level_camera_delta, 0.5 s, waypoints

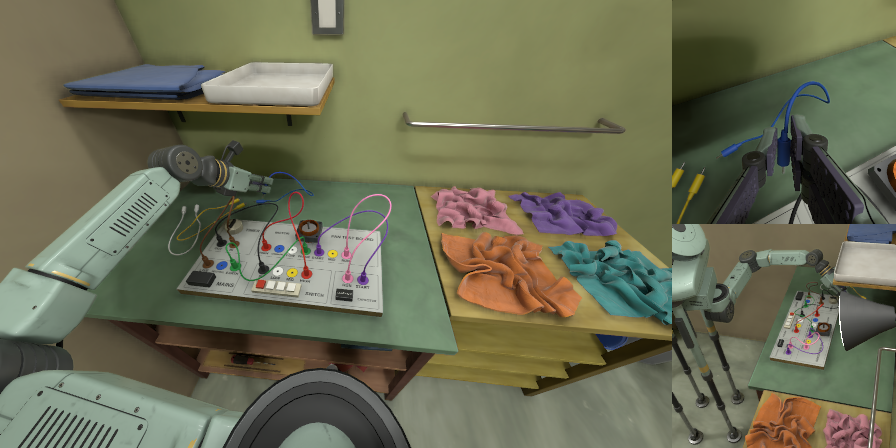R -215 370 565, 40 62 67, 85 1 -52, 13. Base. Camera 514, 0 69 73, 100 0 0

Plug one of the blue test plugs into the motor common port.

R545468376494455501498 B500500500
